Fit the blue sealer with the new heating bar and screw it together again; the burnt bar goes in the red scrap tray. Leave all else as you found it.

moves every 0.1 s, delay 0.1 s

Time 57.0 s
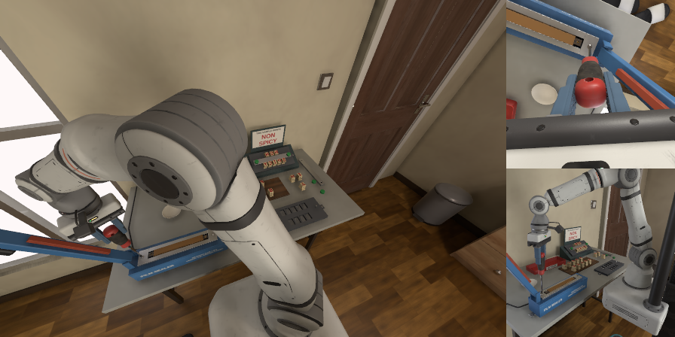C542 R401620312500600500417500445031e484527288

R499500501500560500500
R500500501500560500500
R501500501499561500500
R501499501499561500500
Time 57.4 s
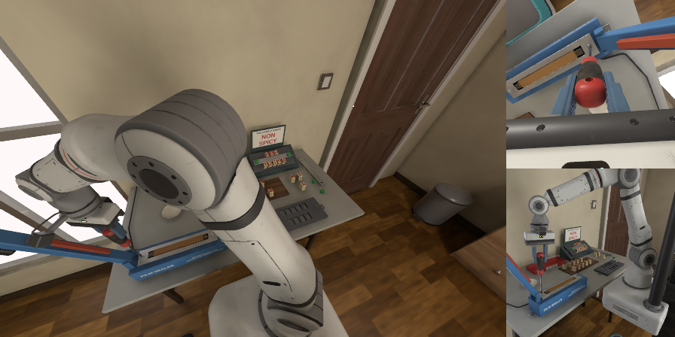C542 R401620312500600500405500530031e484527288

R500499501499560500500
R501500501500560500500
R501500500500561500500
R501499500499561500500
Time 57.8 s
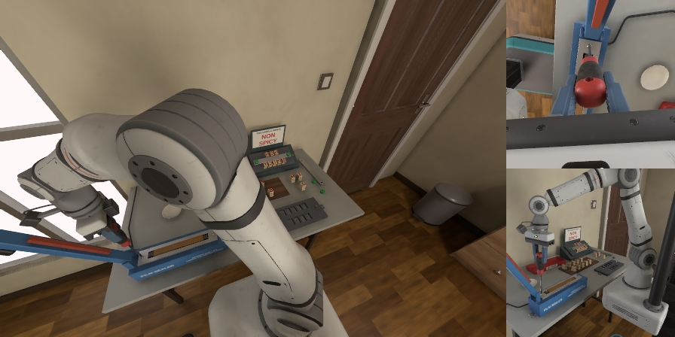C542 R401620313500600500464500593031e484527288

R501499500499561500500
R501500500499561500500
R501500499499561500500
R501500499499561500500
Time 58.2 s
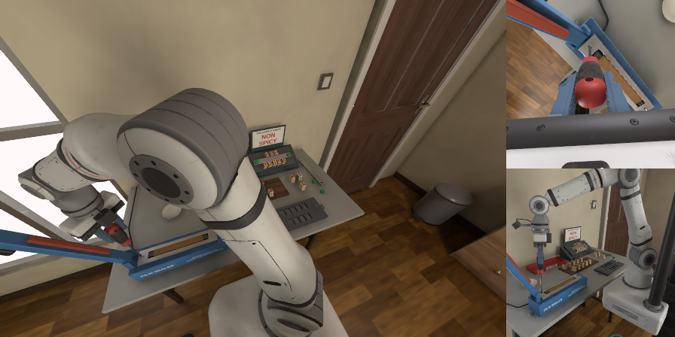C542 R401620313500600500551500586031e484526288

R501500499500561500500
R501499499500560500500
R501499499499560500500
R500500499499561500500
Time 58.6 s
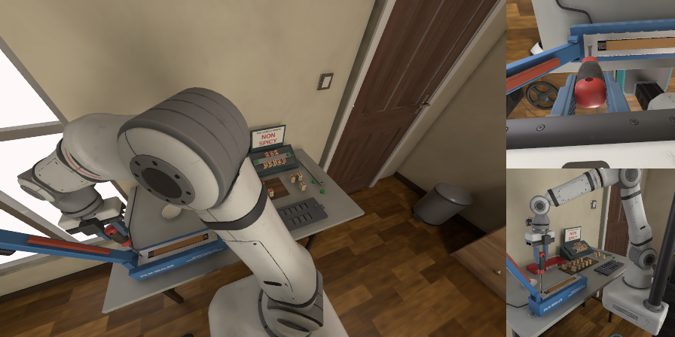C542 R402620312500600500599500515031e484526288

R500500499499561500500
R499500499500561500500
R500499499500557500500
R500499499500536500500
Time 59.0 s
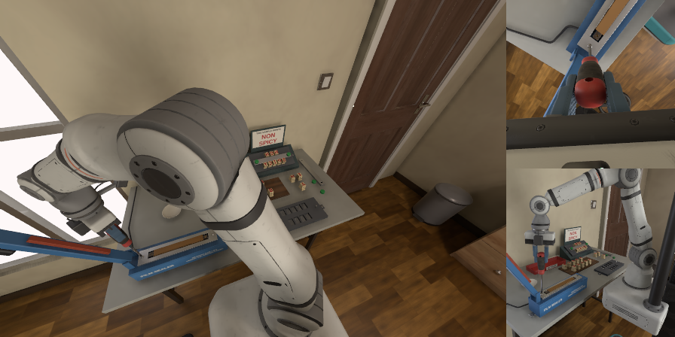C542 R401620312500600500574500433031e484526288

hold
R500500500500502500500
hold
hold
R500503500
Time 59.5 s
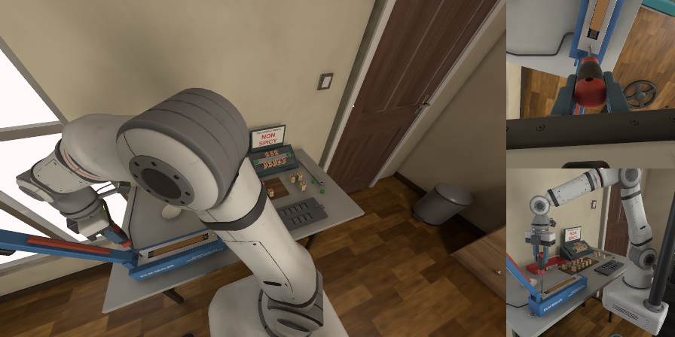C542 R401620312500600500566500425031e484526288

R500506500500496500500
R500505501500475500500
R501502501500453500500
R501501501501442500500
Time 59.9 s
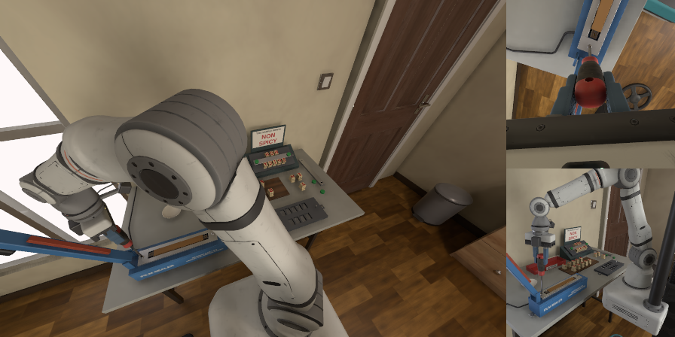C542 R401622312500600500582500443031e484527288

R500501501501440500500
R500501501501439500500
R500501501500439500500
R499501501501439500500
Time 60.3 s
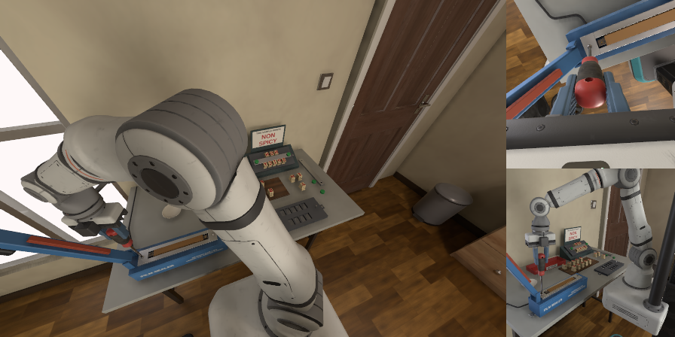C542 R402622312500600500596500528031e484527288

R499501501501439500500
R499501501500439500500
R499501501500439500500
R499501500501439501500
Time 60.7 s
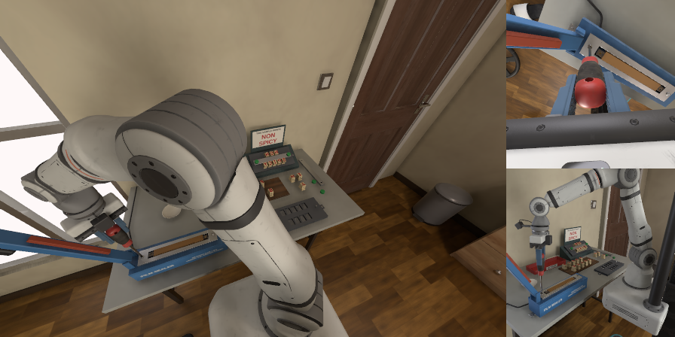C542 R401622313500600500538500593031e483527289

R499501500501439501500
R499501500500440500500
R498501500500440500500
R499501499501439500500
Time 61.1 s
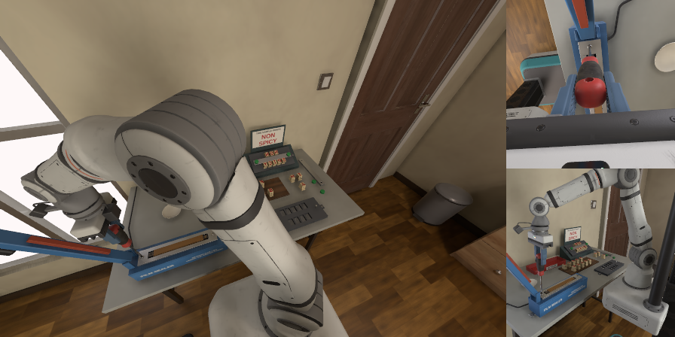C542 R401622313500600500461500592031e483527289

R499501499501439501500
R499501499500439500500
R499501499500439500500
R500501499500439501500
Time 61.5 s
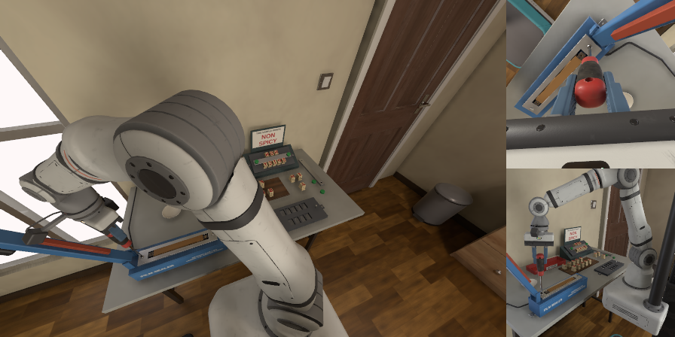C542 R400622312501600500401501516031e483527288

R500501499500439501500
R500501499500439500500
R500501499501443500500
R501501499501464501500
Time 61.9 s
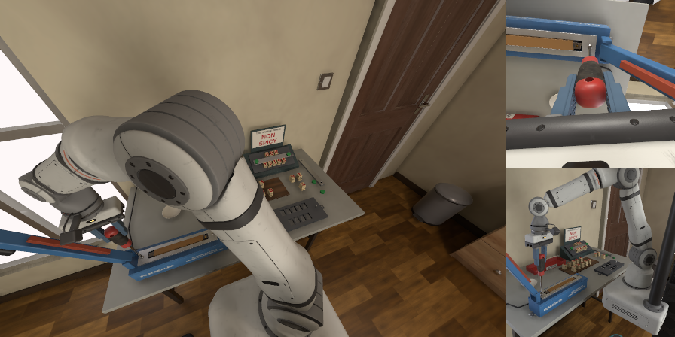C542 R401622312500600500426500433031e483527288

R500501500500487501500
hold
hold
R500497500
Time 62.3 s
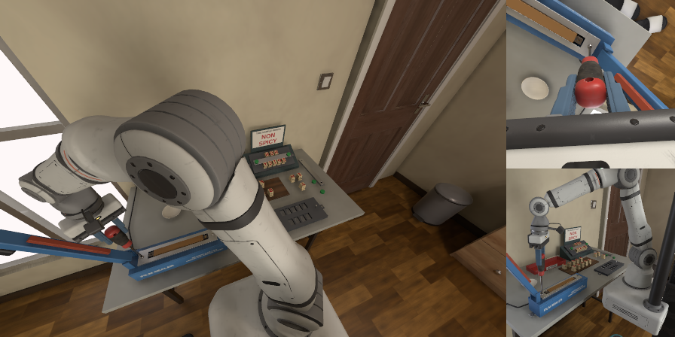C542 R401622312500600500442500419031e483527288

R500494500500504500500
R500494500500525500500
R500497500500548500500
R499499501499559500500
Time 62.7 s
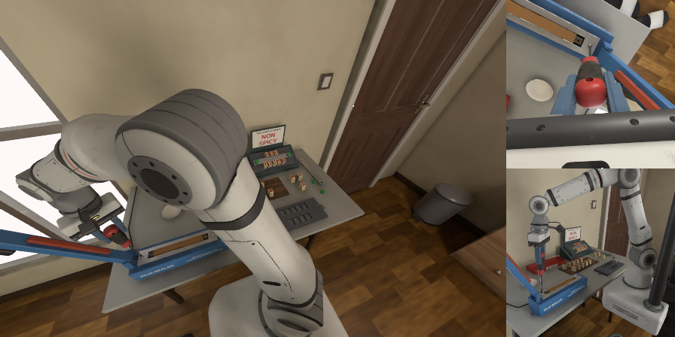C542 R401620312500600500423500436031e484527288

R499500501499560500500
R500500501500560500500
R501500501500561500500
R501499501499561500500
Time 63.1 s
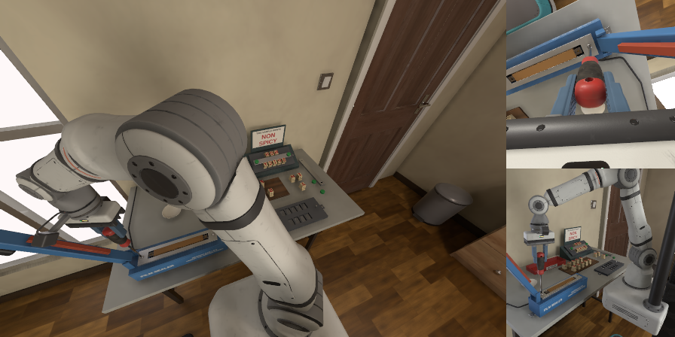C542 R401620312500600500402500519031e484527288

R501499501499561500500
R501500500499561500500
R501500500499560500500
R501500500499560500500
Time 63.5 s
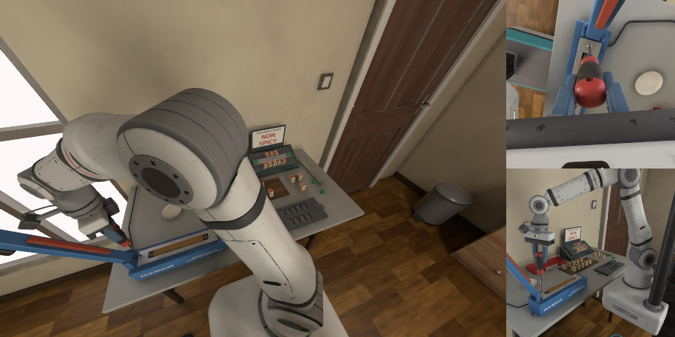C542 R401620313500600500454500589031e484526288

R501499500499561499500
R501499500500561499500
R501500500500561500500
R501500499499561500500
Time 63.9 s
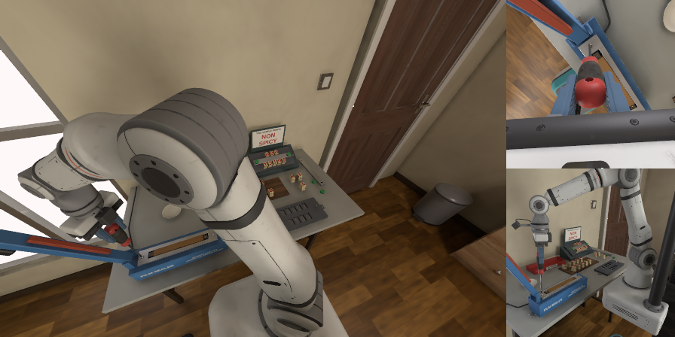C542 R401620313500600500540499591031e484526288

R501499499499561500500
R500500499500561500500
R500500499500560500500
R500499499499560501500
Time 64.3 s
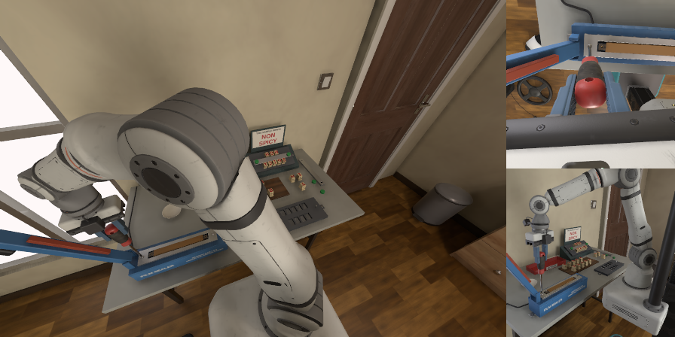C542 R401620312500600500597500525031e484526288

R500499499499561501500
R500501499499561500500
R499502499500557500500
R499504500500536500500
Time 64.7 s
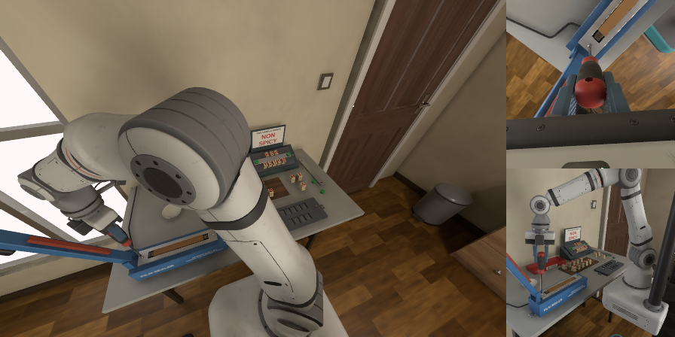C542 R401621312500600500580500441031e484526288

R500505500500509500500
R501504500500477500500
R500502500501453500500
R500501501501442500500
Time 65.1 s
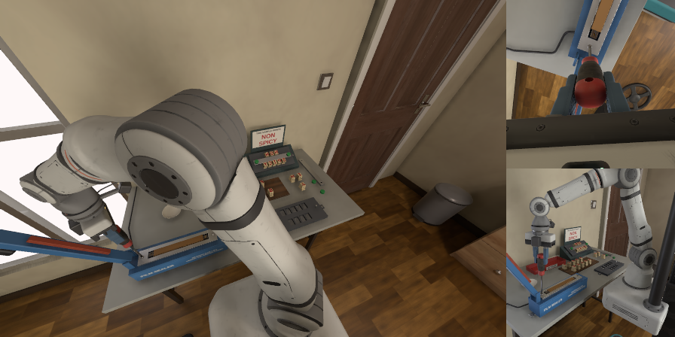C542 R401622312500600500582500443031e484527288

R500501501501439500500
R500501501500438500500
R500501501501438500500
R500501501501438500500
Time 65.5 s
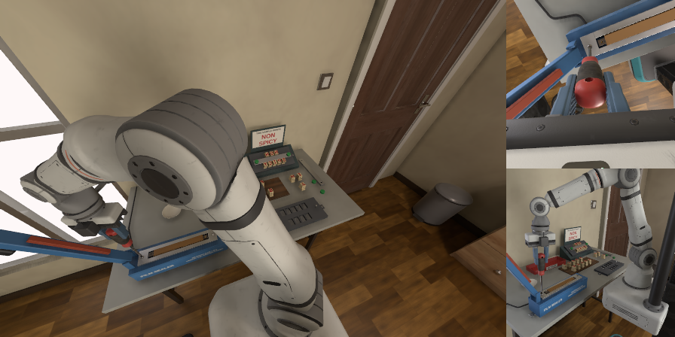C542 R401622312500600500596500528031e483527288

R500501501501438501500
R499501501500439500500
R498501501501439500500
R498501500501438500500
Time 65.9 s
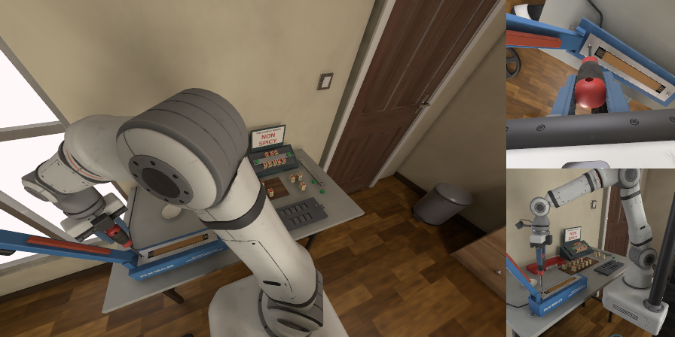C542 R401622313500600500538500592031e483527288

R499501500501438501500
R499501500500439501500
R499501500500439500500
R499501500501439500500
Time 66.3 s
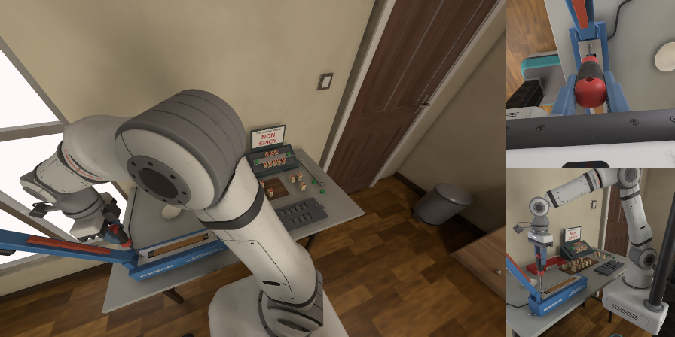C542 R401622313500600500452500588031e483527289

R499501499501438501500
R499501499500438501500
R499501499500439500500
R499501499501439500500
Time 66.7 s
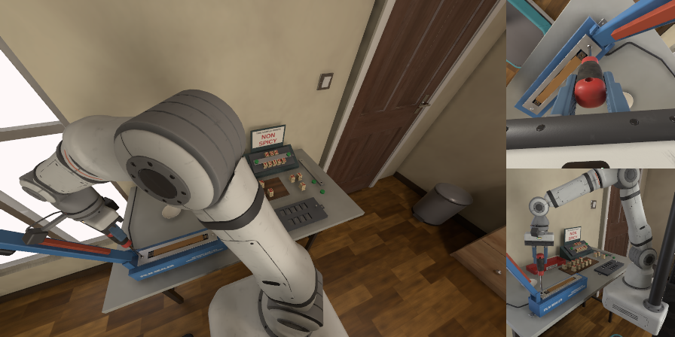C542 R401622313500600500401500516031e483527288

R500501499501438501500
R500501499500438501500
R500501499500443500500
R500501499500464500500
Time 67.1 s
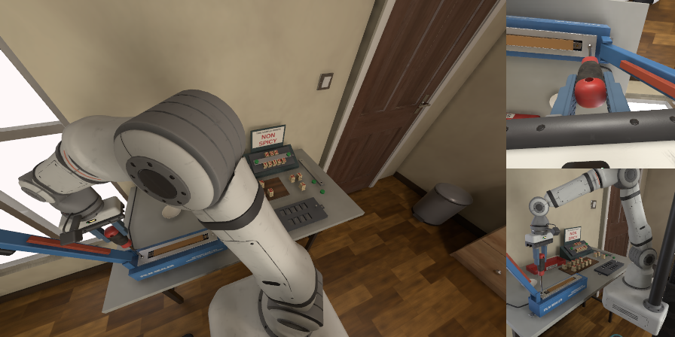C542 R401622312500600500419500442031e483527288

R500501499500486501500
R500501500
hold
R500501500500500500500
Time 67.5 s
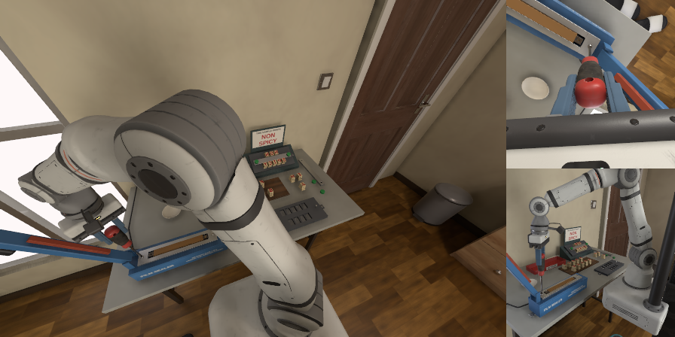C542 R401622312500600500441500419031e483527288

R500497500
R500494500500504500500
R500494500500525500500
R500497501500547500500
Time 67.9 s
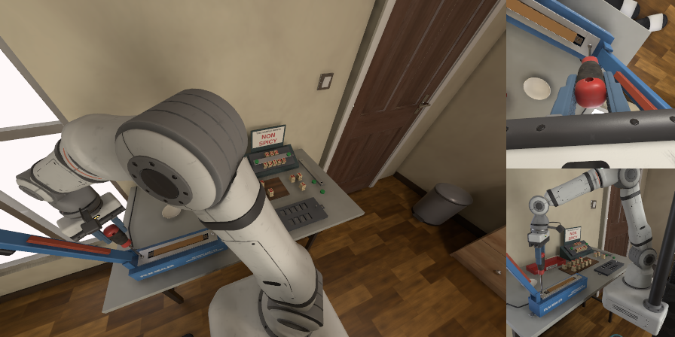C542 R401620312500600500430500429031e484527288

R500499501499558500500
R500500501499561500500
R500500501500561500500
R500500501500561500500
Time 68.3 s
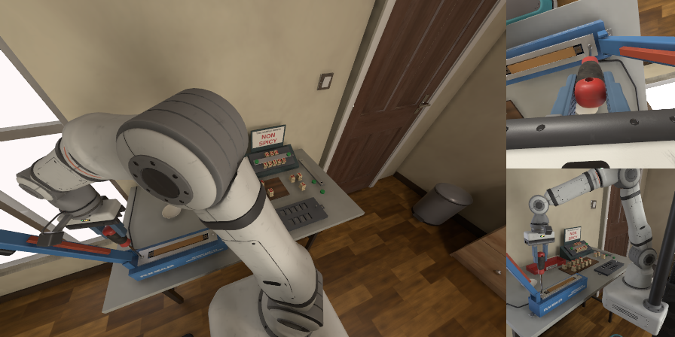C542 R401620313500600500400500508031e484527288

R500499500499560500500
R501499500499560500500
R501500501499561500500
R501500501500561500500
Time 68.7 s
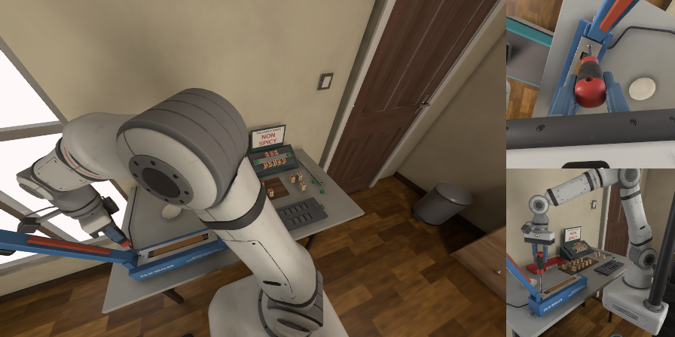C542 R401620313500600500444500583031e484526288

R501499500500561500500
R501499499499561500500
R501500499499561500500
R501500500499561500500
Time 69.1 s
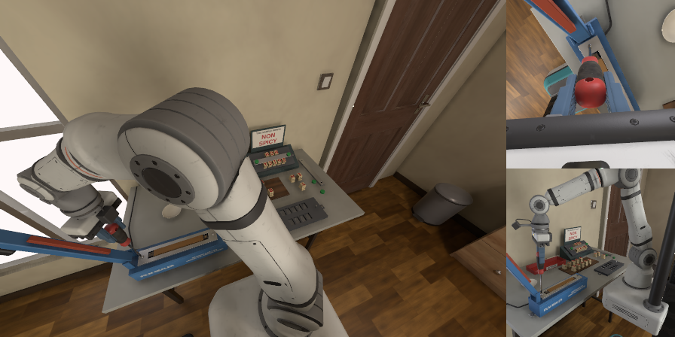C542 R401620313500600500530500595031e484526288

R501500499499560500500
R501499499499560500500
R500499499499561500500
R500500499499561500500
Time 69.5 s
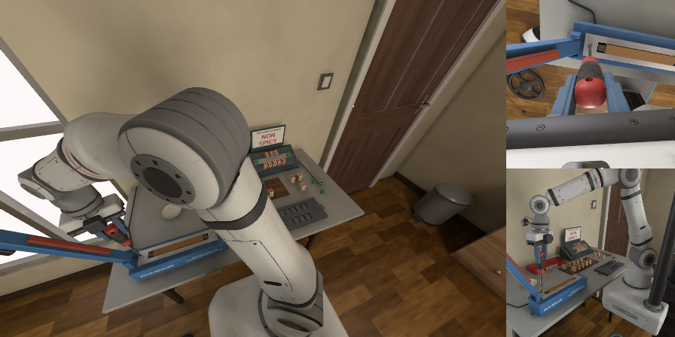C542 R402620312500600500593500536031e484526288

R500500499500561500500
R500500499500561500500
R500500499499561500500
R500501500499557500500
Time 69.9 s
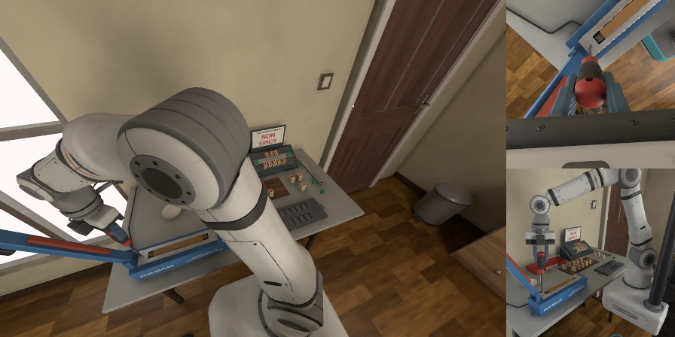C542 R401620312500600500586500449031e484526288

R500504500500536500500
R499506500500509500500
R500504500500477500500
R501501501501453500500
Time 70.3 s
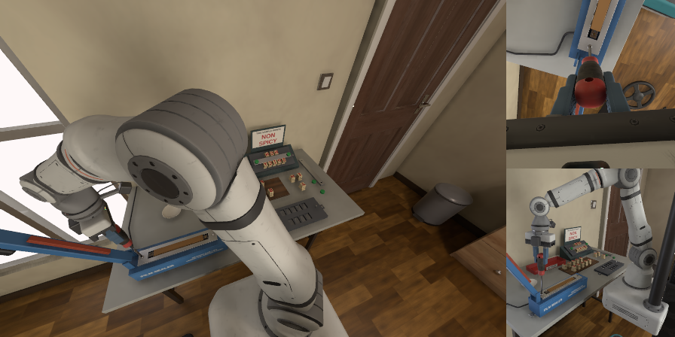C542 R401622312500600500576500435031e484527288

R501501501501441501500
R500501501501439500500
R500501501501439500500
R500501501501439500500
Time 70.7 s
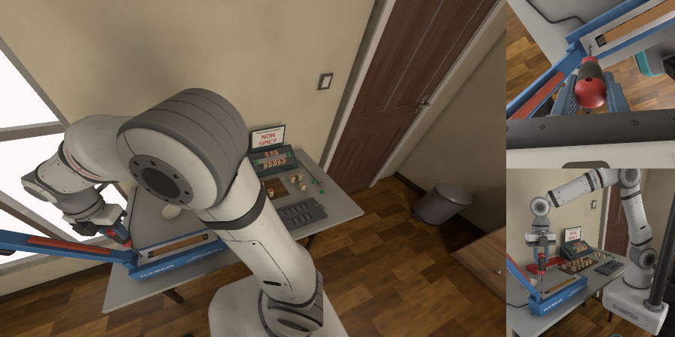C542 R402622312500600500599500517031e484527288

R500501501501439500500
R499501501501439500500
R499501501501438500500
R499501501501438500500
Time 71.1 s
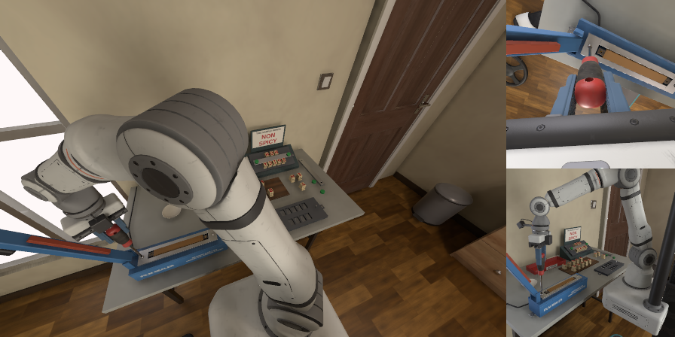C542 R401622313500600500548500588031e484527288

R499501501501439500500
R499501500501439500500
R499501500501439500500
R499501500501439500500
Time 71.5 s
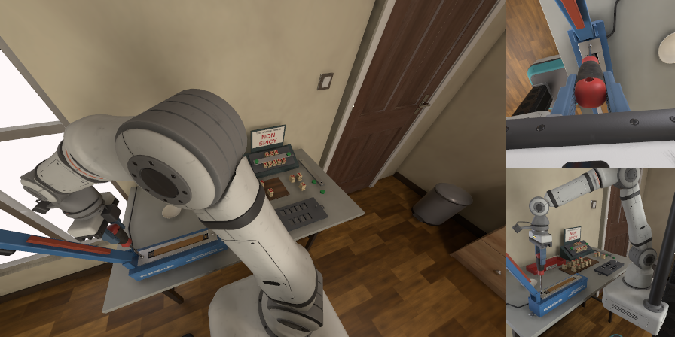C542 R401622313500600500461500592031e483527288

R499501500500439500500
R499501500500439500500
R500501499501439500500
R500501499501439501500
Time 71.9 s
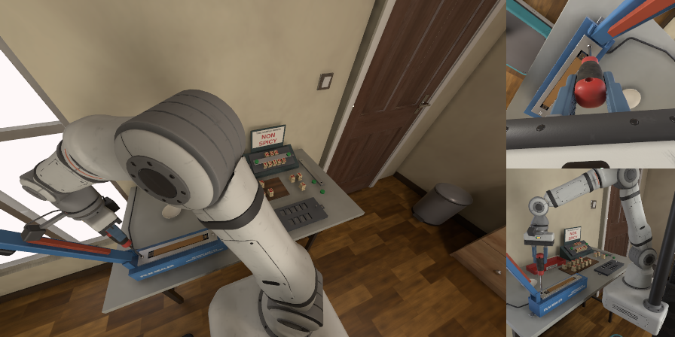C542 R401622313500600500404500527031e483527288

R500501499501439500500
R500501499500439500500
R500501499501439500500
R500501499501443500500
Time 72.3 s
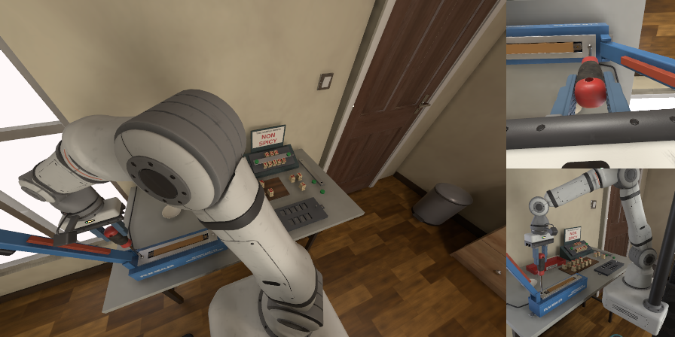C542 R401621312500600500419500442031e483527288

R500501500500463500500
R500501500500486500500
hold
hold
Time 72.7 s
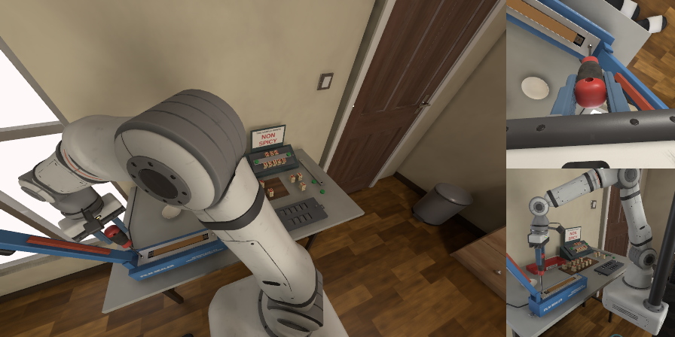C542 R401621312500600500442500419031e483527288

R500497500
R500494500500505500500
R500494500500525500500
R500497501499547500500
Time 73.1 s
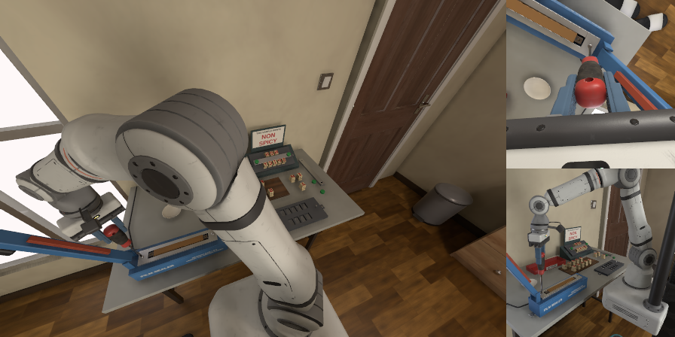C542 R401620312500600500430500428031e484526288

R499499501499558500500
R500500501500561500500
R500500501500561500500
R501500501499561500500
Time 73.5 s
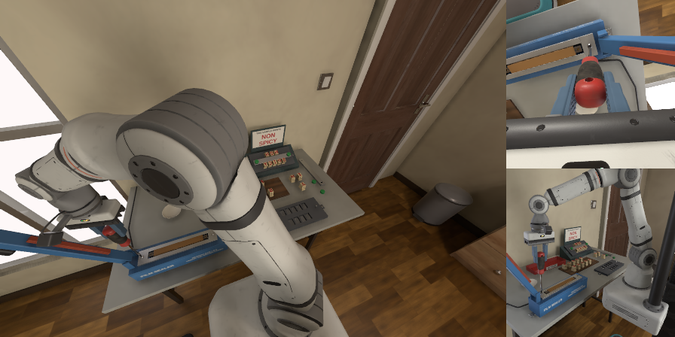C542 R401620313500600500400500508031e484526288

R501499501499561500500
R501499500499561500500
R501499500500560500500
R501500500499560500500
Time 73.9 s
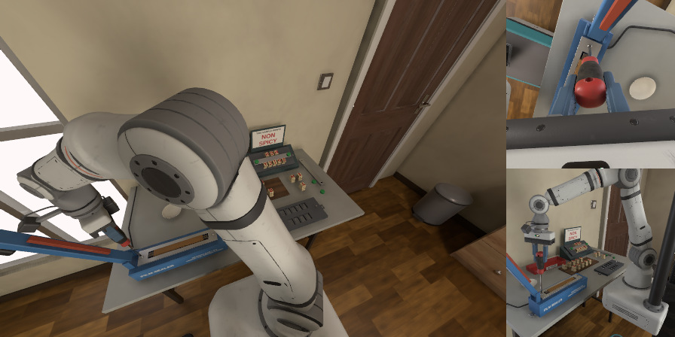C542 R401620313500600500444500583031e484526288

R501500500499561500500
R501500500499561500500
R501500499499561500500
R501499499499561500500
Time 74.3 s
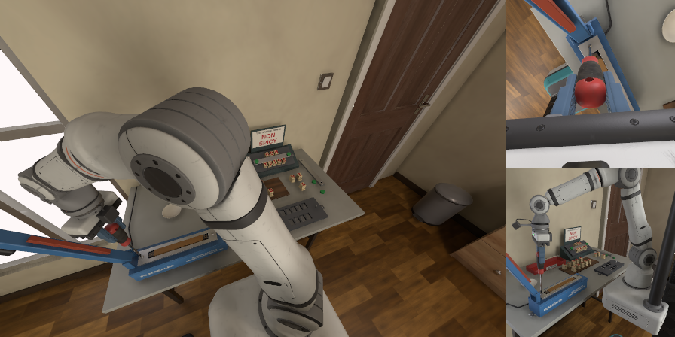C542 R401620313500600500530500595031e484526288

R500499499499561500500
R500500499499560500500
R500500499499560500500
R500500500499561500500
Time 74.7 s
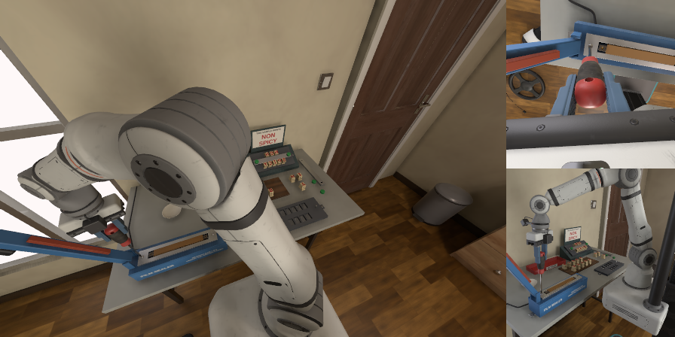C542 R401620312500600500593500536031e485526288

R500499500499561500500
R500499499500561500500
R500500499500561500500
R500502499499557500500
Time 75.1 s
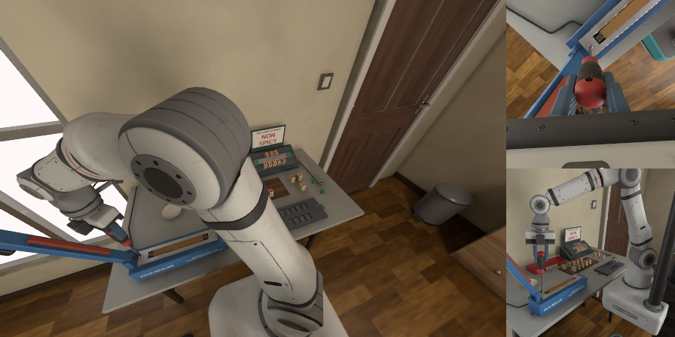C542 R401620312500600500586500449031e485526288

R500504500499536500500
R500505500500509500500
R500504500501477500500
R500502500501453500500
